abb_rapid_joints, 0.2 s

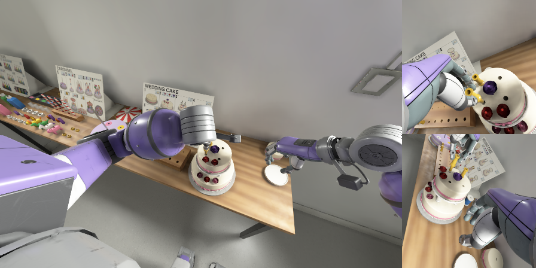R joints 49 55 -42 123 72 -69 -7, 386 -131 245, 0 1 -100, 50 86 1, 30, tips 15 24 125, 23 69 125, 6 70 125, -10 40 66. L joints 54 36 -56 136 22 -115 79, 383 111 252, 1 -1 -100, -96 -27 -1, 10, tips 16 -34 124, 24 -59 125, 6 -58 125, -10 -43 55. Torso joints 521. Base. Head 20 48. Camera 99 27 636, 63 23 -74, 34 -94 0
T_ROB_R: MoveAbsJ [48.9,55.0,-41.6,123.4,71.9,-68.5,-6.9], vmax, fine, tool0;
T_ROB_R: g_MoveTo 30.3;
T_ROB_R: Set_thumb [15.3,24.2,124.5];
T_ROB_R: Set_index [23.5,69.4,125.3];
T_ROB_R: Set_middle [6.1,69.6,125.3];
T_ROB_R: Set_ring [-9.9,40.3,66.4];
T_ROB_L: MoveAbsJ [54.4,36.0,-55.8,135.6,22.1,-114.5,79.4], vmax, fine, tool0;
T_ROB_L: g_MoveTo 9.7;
T_ROB_L: Set_thumb [15.7,-33.6,124.4];
T_ROB_L: Set_index [24.1,-59.0,125.2];
T_ROB_L: Set_middle [5.8,-57.7,125.2];
T_ROB_L: Set_ring [-9.9,-42.8,55.4];
Set_torso [521.4];
Set_base [0.0,0.0,0.0];
Set_head [20.1,48.1];

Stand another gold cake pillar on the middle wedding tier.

T_ROB_R: g_MoveTo 30.2;
T_ROB_R: Set_thumb [15.1,24.1,124.5];
T_ROB_R: Set_index [23.4,68.6,125.3];
T_ROB_R: Set_middle [6.1,69.8,125.4];
T_ROB_R: Set_ring [-9.9,39.9,66.3];
T_ROB_L: MoveAbsJ [53.7,36.3,-56.1,135.8,21.2,-113.7,79.7], vmax, fine, tool0;
T_ROB_L: g_MoveTo 0.0;
T_ROB_L: Set_thumb [16.5,-44.1,121.3];
T_ROB_L: Set_index [22.3,-54.0,123.3];
T_ROB_L: Set_middle [6.3,-52.1,123.3];
T_ROB_L: Set_ring [-9.9,-42.0,56.1];
Set_base [-0.1,0.1,0.0];
